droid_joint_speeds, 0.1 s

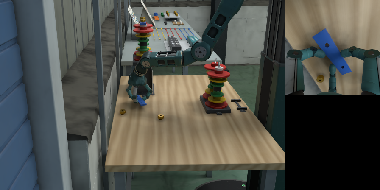R joints 18 20 64 -20 -48 -147, 521 -173 23, 0 0 -100, -74 67 0, 41, tips 0 -29 135, 27 15 136, -24 14 135. Torso joints 751. Base. Camera 480 1436 650, 1 -94 -35, -100 -1 -1

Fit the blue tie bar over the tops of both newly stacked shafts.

[-0.08, -0.14, 1.19, 0.06, -1.06, -0.15, 0.82, 0.000, 0.000, 0.000, 0.000, 0.000, 0.000, 0.000, 0.000, 0.000, 0.000, 0.000, 0.000, 0.00]
